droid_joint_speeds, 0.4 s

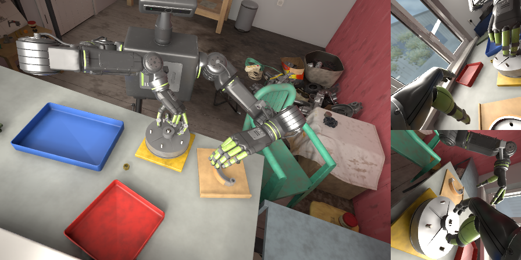R joints 119 20 -89 132 -106 68 -137, 328 46 113, 40 -15 -91, 35 94 0, 58, tips 15 11 125, 23 84 125, 6 85 125, -10 40 65, -22 39 59. L joints 56 48 -14 99 102 -82 -33, 489 217 172, 28 -38 -88, -28 84 -46, 96, tips 15 12 123, 21 -106 124, 4 -106 125, -13 -107 122, -28 -104 102. Torso joints 229. Base. Camera 853 12 733, -64 16 -76, 4 99 16

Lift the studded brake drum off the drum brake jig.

[-0.06, -0.02, -0.07, 0.04, -0.13, -0.01, 0.07, 0.46, 0.000, 0.003, 0.000, 0.000, -0.002, 0.000, 0.000, -0.006, 0.000, 0.000, 0.002, 0.000, 0.002, 0.002, 0.001, 0.00, 0.00, 0.00, 0.00, 0.00, 0.00, 0.00, 0.00, 0.000, 0.000, 0.000, 0.000, 0.000, 0.000, 0.000, 0.000, 0.000, 0.000, 0.000, 0.000, 0.000, 0.000, 0.000, 0.000, 0.000, 0.000, 0.000]
